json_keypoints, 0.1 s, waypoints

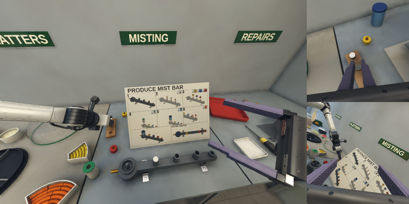R 396 -109 291, 38 92 -7, 85 -32 43, 128. L 491 381 53, 62 12 -78, 20 -98 0, 19. Base. Head 15 36. Camera 155 23 503, 78 21 -59, 26 -96 0
{"right": {"points": [350.4, -219.4, 299.3, 333.1, -85.2, 259.4, 458.7, -132.0, 322.3]}, "left": {"points": [417.0, 366.3, 146.2, 494.8, 361.9, 52.9, 487.1, 400.5, 52.9]}, "base": [0.0, 0.0, 0.000], "head": [0.266, 0.626]}

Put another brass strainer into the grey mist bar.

{"left": {"points": [414.3, 365.6, 177.5, 492.0, 362.3, 84.1, 484.6, 398.9, 84.2]}, "base": [-0.2, -0.1, 0.000]}
